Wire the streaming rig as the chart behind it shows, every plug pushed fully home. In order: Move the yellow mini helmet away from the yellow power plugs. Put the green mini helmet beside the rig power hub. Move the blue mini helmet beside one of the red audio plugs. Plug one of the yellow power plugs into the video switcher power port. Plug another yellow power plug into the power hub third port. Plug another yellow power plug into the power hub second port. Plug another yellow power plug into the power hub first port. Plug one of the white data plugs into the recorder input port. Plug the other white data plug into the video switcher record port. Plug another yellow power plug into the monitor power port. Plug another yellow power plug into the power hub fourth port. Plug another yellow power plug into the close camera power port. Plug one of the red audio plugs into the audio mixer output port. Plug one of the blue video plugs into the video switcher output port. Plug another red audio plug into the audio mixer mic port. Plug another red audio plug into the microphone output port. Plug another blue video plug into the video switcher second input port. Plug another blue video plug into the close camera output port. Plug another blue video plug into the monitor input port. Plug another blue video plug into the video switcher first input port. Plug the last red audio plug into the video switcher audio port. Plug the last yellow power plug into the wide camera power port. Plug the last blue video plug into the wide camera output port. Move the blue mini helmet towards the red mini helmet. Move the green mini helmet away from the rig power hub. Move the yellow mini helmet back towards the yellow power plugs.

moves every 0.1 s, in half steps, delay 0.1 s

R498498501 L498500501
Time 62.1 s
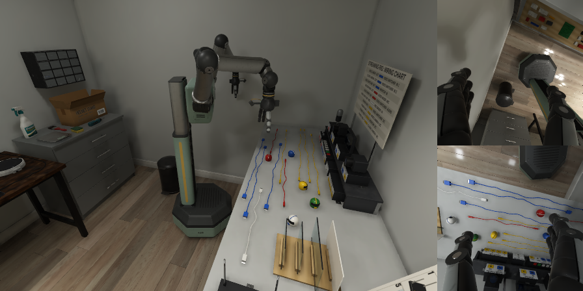C528 R562607513500600500502500600126t500425645i523574647m500574647r477574647e487525503 L535618724500600500498500400126t500576645i523426647m500426647r477426647e503509661

R497494502 L497496502
R497484502e503484500 L497484502e501486502
R497468502e503470500 L498470501e502470503
R498456501e503458500 L498458501e501460502
R498448501e504456505 L497450502e499458498
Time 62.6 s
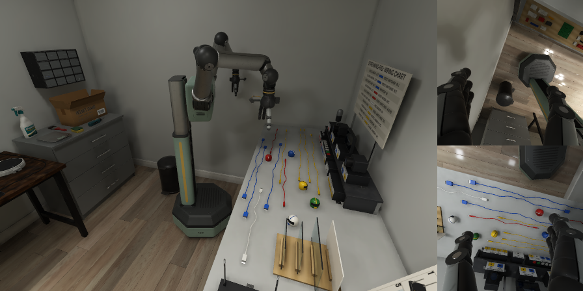C528 R562602513500600500502500600126t500425645i523574647m500574647r477574647e487522503 L535613724500600500498500400126t500576645i523426647m500426647r477426647e503506661

R497450502e501456504 L497450502e499458498
R497454502e502456503 L498454501e500460500
R498456501e504458502 L498458501e501460502
R498460501e503460500 L497462502e502460503
R498458501e503460500 L497460502e501460502
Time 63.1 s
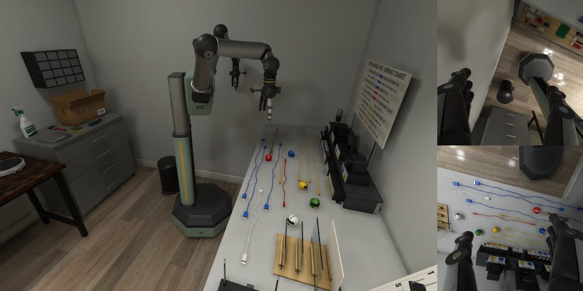C528 R562589513500600500502500600126t500425645i523574647m500574647r477574647e487510504 L535600724500600500498500400126t500576645i523426647m500426647r477426647e502494660

R498458501e503460500 L498460501e504460502
R497460502e503460500 L498460501e504460502
R497458502e503460500 L497458502e503460500
R497460502e504460499 L497462502e504460502
R497472502e505466494 L498474501e509462506
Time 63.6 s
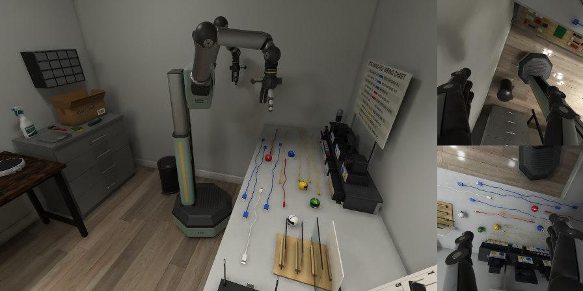C528 R562578513500600500502500600126t500425645i523574647m500574647r477574647e487499504 L535589724500600500499500400126t500576645i523426647m500426647r477426647e503483660

R498488501 L498490501
R498496501
hold
hold
hold
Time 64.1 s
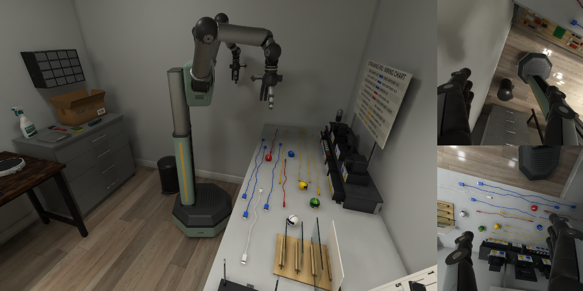C528 R562576513500600500502500600126t500425645i523574647m500574647r477574647e487494503 L535587724500600500498500400126t500576645i523426647m500426647r477426647e504478661

hold
L497498502 B501500496
B503499488
B505498478
B507497468
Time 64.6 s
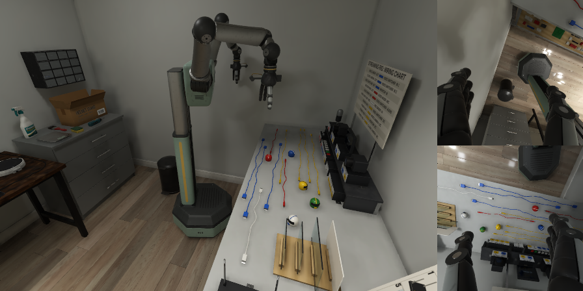C528 R560576511500600500504500600126t500425645i523574647m500574647r477574647e486494502 L538587722500600500496500400126t500576645i523426647m500426647r477426647e505478660

B508496459
B510496451
B512495444
B513494437
B514494432
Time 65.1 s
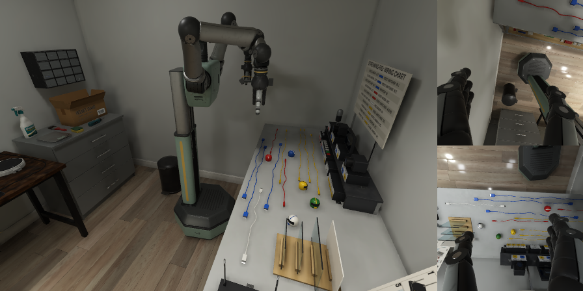C528 R544576491500600500522500597126t500425645i523574647m500574647r477574647e471494497 L560587703500600500478500402126t500576645i523426647m500426647r477426647e516478649

B515494427
B516493424
B517492422
B517493420
B517493419
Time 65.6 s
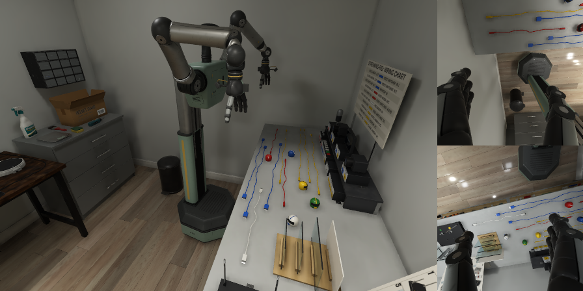C528 R512576466500600500549500587126t500425645i523574647m500574647r477574647e444494493 L588587665500600500451500413126t500576645i523426647m500426647r477426647e529478627

B516493422
B516493425
B515493428
B514493433
B513494439
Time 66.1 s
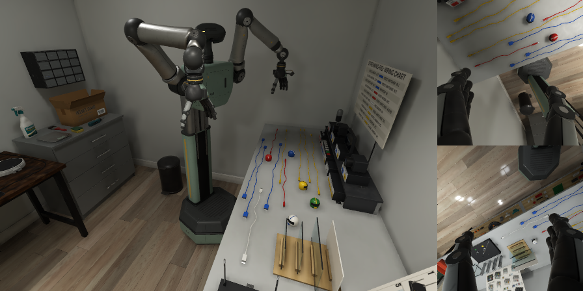C528 R474576452500600500572500569126t500425645i523574647m500574647r477574647e416494497 L604587620500600500428500431126t500576645i523426647m500426647r477426647e537478600

B511496446
B510496452
B508497460
B507497469
B505498479
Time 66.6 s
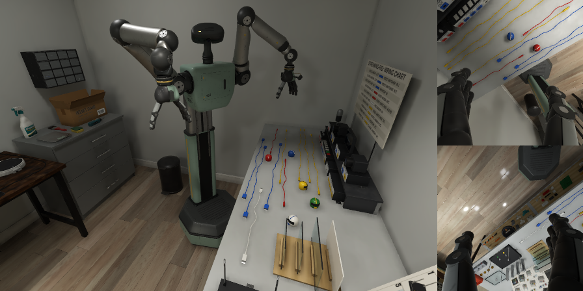C528 R448576449501600500584500555126t500425645i523574647m500574647r477574647e398494505 L607587590500600500416500445126t500576645i523426647m500426647r477426647e537478581

B503499488
hold
hold
hold
hold
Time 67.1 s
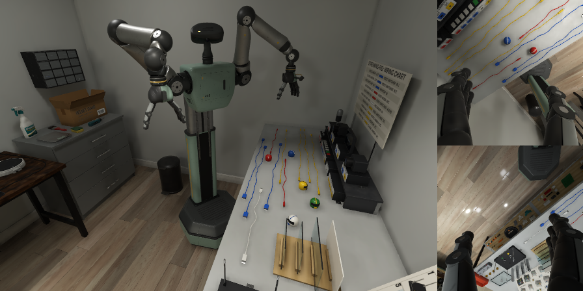C528 R444576449500600500585500552126t500425645i523574647m500574647r477574647e395494507 L607587585500600500415500448126t500576645i523426647m500426647r477426647e537478577

hold
hold
Li500499500r500499500
Li500492496r500492496
Li500483492r500483492
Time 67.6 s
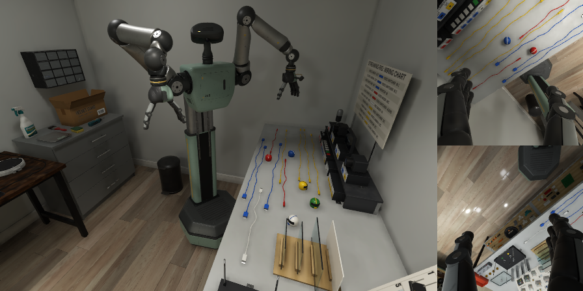C528 R444576449500600500585500552126t500425645i523574647m500574647r477574647e395494507 L607587585500600500415500448126t500576645i523425646m500426647r477425646e537478577

Li500481489r500481489
hold
Li500492494r500492494
Li500493494r500493494
Li500492494r500492494
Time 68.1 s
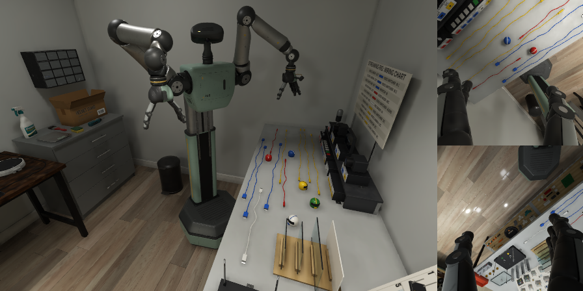C528 R444576449500600500585500552126t500425645i523574647m500574647r477574647e395494507 L607587585500600500415500448126t500576645i523407637m500426647r477407637e537478577

Li500496496r500496496
R490504510500504500500 Lt500497500i500493494m500503500r500493494
R468518521500510500500 Lt500493500m500507500
R446530534500516500500e454514528 Lt500490500m500510500
R431540545500522500500e446516541 Lt500489500m500510500
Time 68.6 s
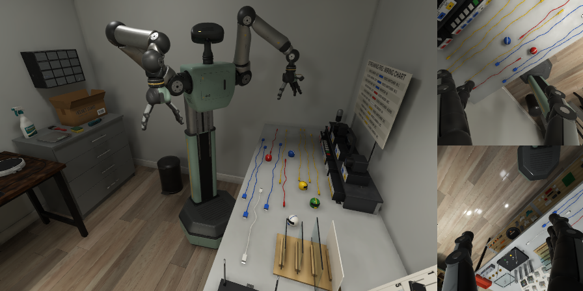C528 R439579451500600500588500548126t500425645i523574647m500574647r477574647e391496508 L608587585500600500415500448122t500571645i523401632m500431647r477401632e537478577

R427544553500526500500e445516550 Lt500490500m500510500
R426550558498528501500e441524552 Lt500492500m500510500
R431550562498528501500e439536552 Lt500494500m500511500
R441548562501526502500e443540548 Lt500494500i500498498m500511500r500498498
R449544559501524502500e457534546 Lt500494499m500511499
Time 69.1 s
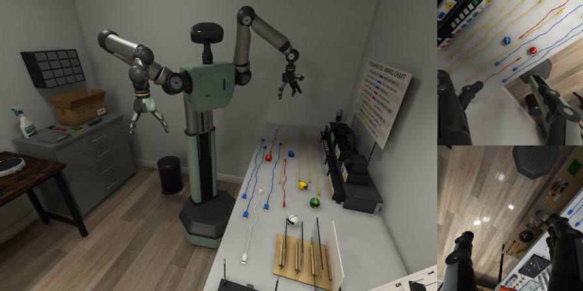C528 R420593466501600499597499525126t500425645i523574647m500574647r477574647e374503522 L607587585500600500415500448094t500559646i523400631m500447647r477400631e537478577

R460538554501520502500e467524543 Lt500493499m500511494
R474526539500514500500 Lt500492499m500512490
R490510520 Lt500492500m500511487
Lt500491497m500510489
R501498502501500502500 Lt500491494m500510493
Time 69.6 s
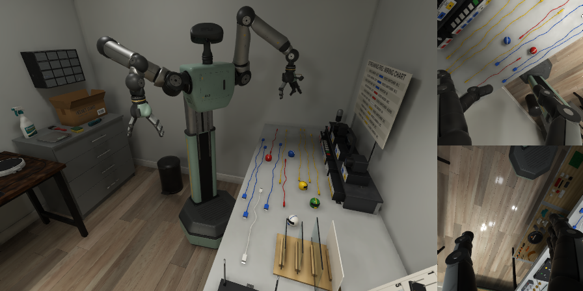C528 R412600475501600500599499512126t500425645i523574647m500574647r477574647e366510532 L607587585500600500415500448066t500549645i523400632m500466635r477400632e537478577

Lt500491491m500510497
Lt500491488m500506499
Lt500490489m500505500
Lt500490492m500504500
R500496507 L500498507t500492496m500503500
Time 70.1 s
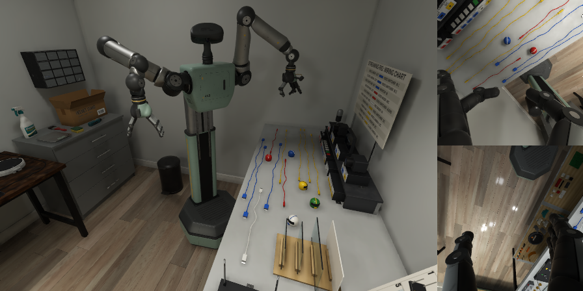C528 R412600475500600500599500512126t500425645i523574647m500574647r477574647e366509531 L607587585500600500415500448039t500533631i523400632m500476631r477400632e537478577

R500496507 L500500507t500493499
R499496506 Lt500494501
L501500504t500497500m500502499
Lt500495499i500499499m500507497r500499499
Lt500498500i500497497m500499500r500497497
